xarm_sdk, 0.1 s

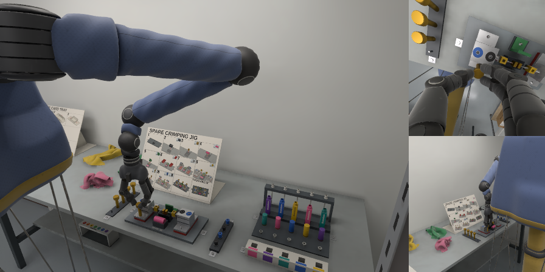R 407 -152 900, 0 0 -100, 26 -97 0, 12, tips 0 -17 175, 15 16 177, -15 18 177. Base. Camera -277 -783 1543, 83 40 -38, 42 -91 -3
arm.set_servo_cartesian([406.8, -152.3, 900.2, -179.9, 0.2, 15.0])
arm.set_gripper_position(64)
arm.move_thumb(0.0, -17.1, 175.4)
arm.move_index(15.2, 16.1, 176.7)
arm.move_middle(-15.2, 17.7, 177.2)
base.move(0.0, 0.0, 0.0)

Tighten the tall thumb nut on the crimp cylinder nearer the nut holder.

arm.set_servo_cartesian([408.0, -152.5, 901.0, -180.4, 0.2, -10.2])
arm.set_gripper_position(0)
arm.move_thumb(0.0, -1.5, 168.9)
arm.move_index(15.2, 5.5, 173.0)
arm.move_middle(-15.2, 4.1, 172.7)
